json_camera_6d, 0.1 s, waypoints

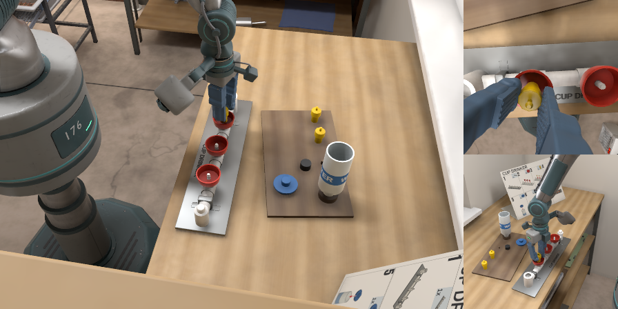R -27 -97 1018, 0 67 74, -49 65 -58, 24. Base. Camera 795, 0 -66 -75
{"arm": {"position": [-0.027, -0.097, 1.018], "rotation": [0.870, 0.364, -0.332, -0.493, 0.648, -0.580], "gripper": 0.024}, "base": [0.000, 0.000, 0.000]}

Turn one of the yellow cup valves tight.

{"arm": {"position": [-0.031, -0.099, 1.020], "rotation": [0.566, 0.615, -0.549, -0.824, 0.425, -0.374], "gripper": 0.000}, "base": [0.001, 0.000, 0.000]}
